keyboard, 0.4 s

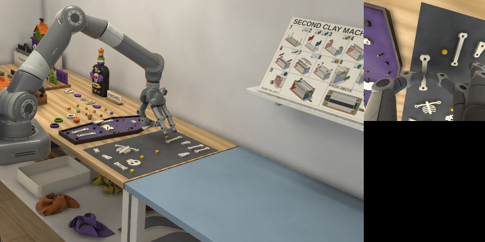R -86 727 1953, 0 100 0, 79 0 -61, 4, tips 0 -15 158, 30 111 168, 0 12 160, -30 110 167. Base. Camera 786, 3 34 94, 100 -7 0

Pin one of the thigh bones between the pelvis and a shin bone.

> a47 r21 s1 e1 x4
